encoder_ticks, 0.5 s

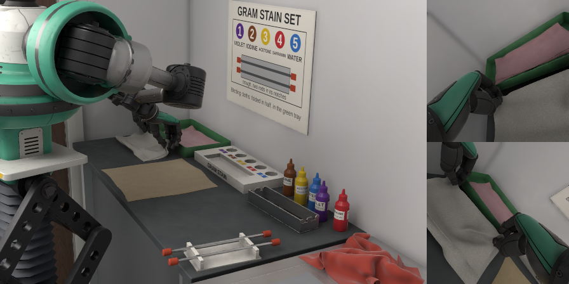R joints 72 2 -100 75 -155 69 -93, 522 122 882, 15 -2 -99, 98 9 15, 0, tips 17 48 121, 19 61 126, 4 52 123, -12 50 122, -28 53 109. L joints 22 33 -14 87 34 -54 5, 586 298 882, 13 -5 -99, -99 10 -14, 0, tips 15 -48 121, 19 -59 126, 5 -54 124, -12 -51 122, -28 -53 109. Torso joints 335. Base. Camera -574 -1107 1422, 70 65 -31, 69 -73 1
2869,2066,912,2902,282,2831,992,0,17,48,121,19,61,126,4,52,123,-12,50,122,-28,53,109,2299,2419,1891,3037,2434,1430,2105,0,15,-48,121,19,-59,126,5,-54,124,-12,-51,122,-28,-53,109,335,0,0,2048

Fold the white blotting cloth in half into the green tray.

2907,2082,931,2955,306,2872,982,0,20,71,108,20,39,117,5,46,120,-12,50,122,-28,54,109,2325,2433,1903,3077,2444,1379,2119,0,19,-72,107,20,-38,117,5,-46,120,-12,-51,122,-28,-53,109,335,0,0,2048
